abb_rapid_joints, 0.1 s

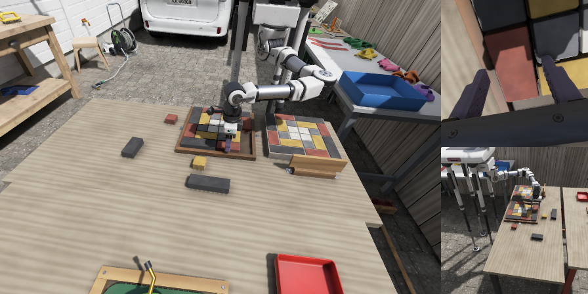R joints -35 86 91 106 93 90 19, 701 -156 849, -1 -1 -100, -100 0 1, 64. Torso joints 615. Base. Camera 1338 -163 1405, -74 -3 -68, -9 99 6
MoveAbsJ [-34.8,86.5,90.7,106.3,92.9,90.1,18.7], vmax, fine, tool0;
g_MoveTo 63.8;
Set_torso [615.1];
Set_base [0.0,0.0,0.0];

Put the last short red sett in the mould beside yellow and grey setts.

MoveAbsJ [-34.8,86.7,90.4,106.2,92.6,90.3,18.7], vmax, fine, tool0;
Set_base [0.2,0.0,0.0];
